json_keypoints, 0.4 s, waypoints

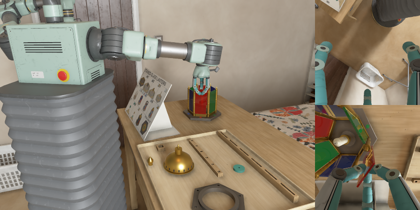R 488 -494 947, 4 1 -100, -100 -1 -4, 1, tips 0 -11 147, 6 4 146, -6 4 146. L 409 188 1205, 0 0 -100, -98 -22 0, 142, tips 0 82 147, 71 -41 147, -71 -41 147. Base. Camera -814 -596 1371, 90 24 -35, 24 -97 -4
{"right": {"points": [482.5, -494.2, 1066.6, 498.4, -493.5, 947.2, 477.3, -493.6, 946.2], "thumb": [0.0, -11.2, 147.0], "index": [6.2, 3.5, 145.9], "middle": [-6.4, 3.6, 146.1]}, "left": {"points": [409.4, 188.2, 1324.6, 330.1, 170.7, 1204.7, 488.3, 205.9, 1204.4], "thumb": [0.0, 82.0, 146.6], "index": [71.1, -41.0, 146.5], "middle": [-71.1, -41.0, 146.5]}, "base": [0.0, 0.0, 0.000]}

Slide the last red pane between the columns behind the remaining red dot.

{"right": {"points": [488.2, -493.4, 1065.3, 504.5, -493.7, 946.0, 484.5, -493.8, 944.9], "thumb": [0.0, 2.4, 139.5], "index": [-1.8, -6.2, 139.1], "middle": [2.7, -6.2, 139.1]}, "left": {"points": [410.1, 188.9, 1324.2, 330.7, 171.1, 1204.4, 488.9, 206.4, 1204.0]}, "base": [-0.1, -0.1, 0.000]}
